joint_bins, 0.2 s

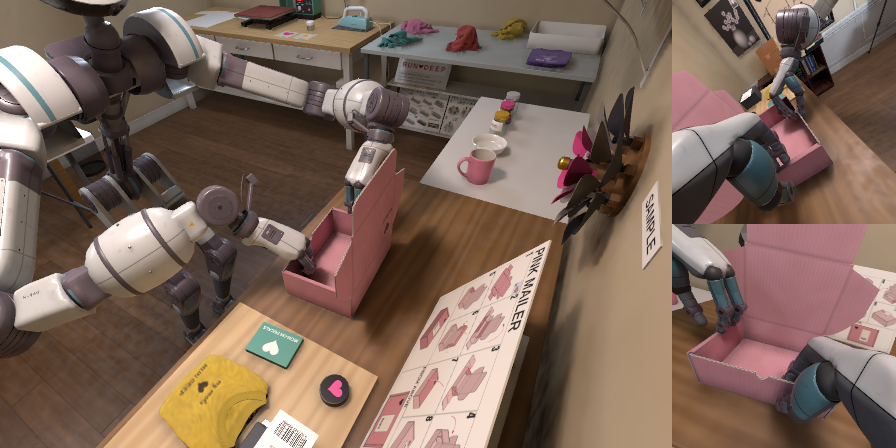R joints 78 45 -62 121 36 -70 76, 677 -41 40, 1 35 -94, 100 0 2, 0, tips 21 50 153, 29 66 154, 6 69 153. L joints 81 40 -43 94 89 -82 -45, 741 149 98, 3 -3 -100, -9 100 -3, 29, tips 21 -33 153, 30 -84 155, 6 -81 153. Torso joints 435. Base. Camera 1099 -491 698, -42 61 -67, 85 53 -6

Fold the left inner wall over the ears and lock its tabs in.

128 128 128 128 128 128 128 0 128 128 128 128 128 128 128 128 128 128 128 128 127 128 128 127 71 128 128 128 128 128 128 127 126 129 128 128 128 128
